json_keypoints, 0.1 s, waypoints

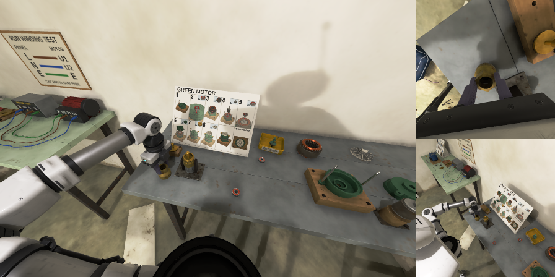R 619 187 49, 0 1 -100, 88 -47 0, 38. Base. Camera 254 -1 530, 75 -1 -66, -1 -100 0
{"arm": {"points": [618.9, 186.0, 169.4, 593.4, 200.3, 49.5, 644.4, 173.3, 49.4]}, "base": [0.0, 0.0, 0.000]}

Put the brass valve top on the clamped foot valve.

{"arm": {"points": [618.4, 185.8, 169.7, 609.9, 191.6, 49.7, 627.6, 182.3, 49.7]}, "base": [-0.6, 0.4, 0.000]}
